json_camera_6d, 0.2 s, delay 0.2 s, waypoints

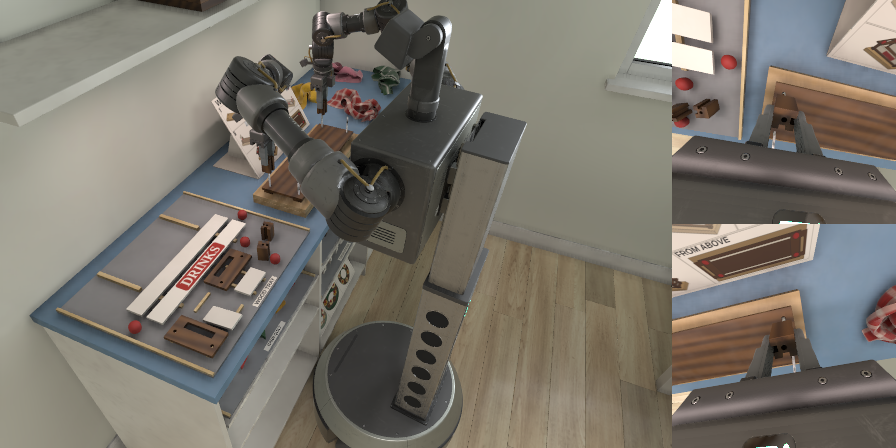R -52 -454 1684, -4 74 67, 38 -61 69, 29. L -212 -203 1390, -5 74 67, 39 -61 69, 29. Base. Camera 948, 3 -74 -67
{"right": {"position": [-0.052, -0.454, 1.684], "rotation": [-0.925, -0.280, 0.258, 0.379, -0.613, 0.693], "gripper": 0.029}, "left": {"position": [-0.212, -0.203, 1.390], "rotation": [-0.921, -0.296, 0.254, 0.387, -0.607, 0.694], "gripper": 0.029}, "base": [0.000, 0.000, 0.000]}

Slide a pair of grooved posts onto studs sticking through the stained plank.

{"right": {"position": [-0.053, -0.442, 1.695], "rotation": [-0.925, -0.281, 0.257, 0.379, -0.613, 0.693], "gripper": 0.000}, "left": {"position": [-0.212, -0.192, 1.401], "rotation": [-0.921, -0.287, 0.262, 0.387, -0.605, 0.696], "gripper": 0.001}, "base": [0.000, 0.000, -0.001]}
